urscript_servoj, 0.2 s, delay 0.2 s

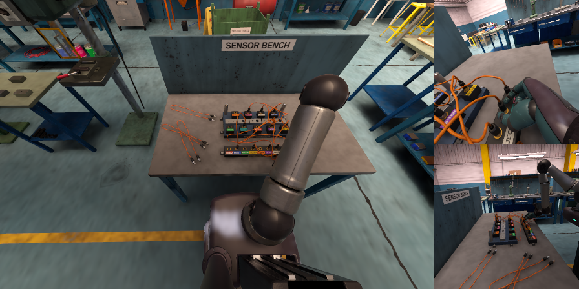R joints 24 52 -7 133 10 -64 73, 442 -239 56, 79 2 -62, 1 -100 -2, 10, tips 17 29 124, 15 65 125, 7 44 65, -10 41 58, -22 40 52. Torso joints 751. Base. Head 0 57. Camera 12 153 763, 54 0 -84, 0 -100 0
servoj([0.4245, 0.9113, -0.1294, 2.3244, 0.1696, -1.1110, 1.2818])
rq_move(227)
set_thumb([0.017, 0.029, 0.124])
set_index([0.015, 0.065, 0.125])
set_middle([0.007, 0.044, 0.065])
set_ring([-0.010, 0.041, 0.058])
set_little([-0.022, 0.040, 0.052])
set_torso([0.751])
set_base([0.000, 0.000, 0.0000])
set_head([0.0000, 1.0002])

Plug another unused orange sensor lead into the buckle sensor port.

servoj([0.4341, 0.8649, -0.1394, 2.3680, 0.1479, -1.1101, 1.2840])
rq_move(228)
set_thumb([0.015, 0.029, 0.124])
set_index([0.014, 0.065, 0.125])
set_middle([0.007, 0.043, 0.070])
set_ring([-0.010, 0.040, 0.063])
set_little([-0.021, 0.039, 0.057])
set_base([0.000, 0.000, -0.0001])
